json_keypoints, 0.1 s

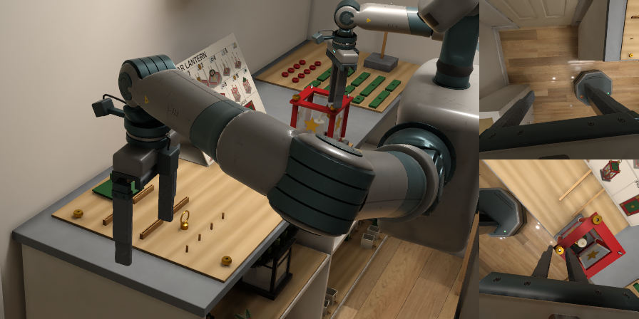R 404 -637 210, 0 0 -100, 58 -82 0, 33. L 426 476 392, 0 0 -100, 0 -100 0, 128. Base. Camera -44 1377 1068, 30 -83 -47, -92 -38 8
{"right": {"points": [404.7, -637.2, 330.2, 389.2, -615.3, 210.3, 419.5, -658.3, 210.1]}, "left": {"points": [426.6, 475.5, 511.7, 426.4, 401.5, 391.7, 426.3, 549.5, 391.7]}, "base": [0.0, 0.0, 0.000]}

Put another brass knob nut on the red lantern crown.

{"right": {"points": [409.1, -589.9, 356.3, 391.4, -570.2, 236.4, 426.7, -609.2, 236.3]}, "left": {"points": [426.3, 475.9, 511.7, 426.3, 401.8, 391.7, 426.1, 549.8, 391.6]}}
